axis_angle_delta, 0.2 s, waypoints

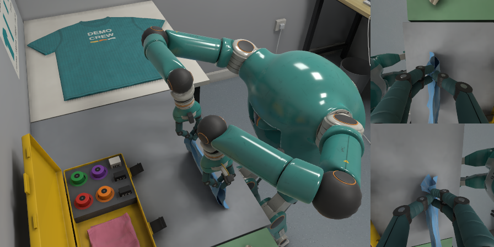R 402 -72 895, -15 4 -99, -98 15 15, 0, tips 0 -6 145, 12 5 146, -12 5 146. L 426 134 894, -16 3 -99, 98 -14 -16, 0, tips 0 7 145, 12 -4 147, -12 -5 146. Base. Camera 789 584 1689, -35 -63 -70, -88 48 0

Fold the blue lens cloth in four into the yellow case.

right position: 1.6 -0.3 -0.5; rotation: -0.04 1.00 0.00 2.9; thumb: 0.0 2.0 -1.1; index: 0.0 -1.4 -0.7; middle: 0.0 -1.6 -0.8
left position: 1.6 -0.3 -0.5; rotation: 0.31 0.95 -0.08 0.3; thumb: 0.0 -1.7 -0.9; index: 0.0 1.2 -0.6; middle: 0.0 1.2 -0.6
base: 0.0 0.0 0.0
